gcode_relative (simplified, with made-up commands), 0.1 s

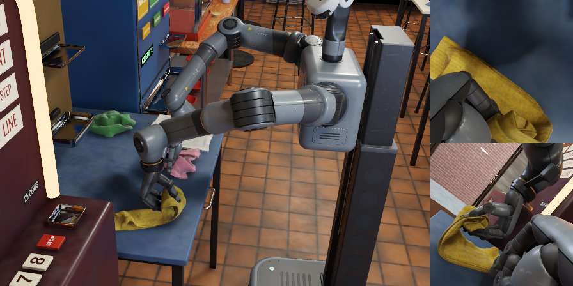R 526 123 840, 12 51 -85, 18 83 52, 0, tips 24 44 81, 23 47 124, 6 44 75, -13 40 67. L 492 269 817, -68 -2 -74, -74 -2 68, 4, tips 14 -23 123, 23 -42 122, 6 -44 123, -13 -47 121. Base. Camera 279 1497 1705, 6 -87 -48, -100 -9 3

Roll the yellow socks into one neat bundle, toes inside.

T2 G91 G1 X2.3 Y0.0 Z-1.1 A-0.2 B3.6 C0.7 S0.0
